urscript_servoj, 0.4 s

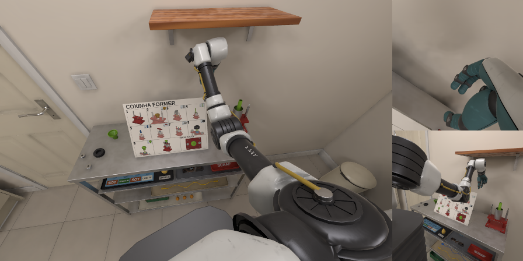R joints 57 15 72 5 -93 8, 638 -381 312, -1 0 -100, 96 -28 -1, 36, tips 15 21 125, 24 73 126, 6 73 125, -10 40 66, -22 39 59. Torso joints 447. Base. Head -27 48. Camera 63 -40 698, 59 -30 -75, -45 -89 0
servoj([0.9873, 0.2686, 1.2562, 0.0812, -1.6238, 0.1334])
rq_move(158)
set_thumb([0.015, 0.021, 0.125])
set_index([0.024, 0.073, 0.126])
set_middle([0.006, 0.073, 0.125])
set_ring([-0.010, 0.040, 0.066])
set_little([-0.022, 0.039, 0.059])
set_torso([0.447])
set_base([0.000, 0.000, 0.0000])
set_head([-0.4712, 0.8378])

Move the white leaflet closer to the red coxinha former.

servoj([0.9894, 0.2525, 1.2605, 0.0614, -1.6295, 0.1348])
rq_move(159)
set_index([0.023, 0.073, 0.125])
set_little([-0.021, 0.039, 0.058])
set_base([0.008, 0.041, -0.0480])
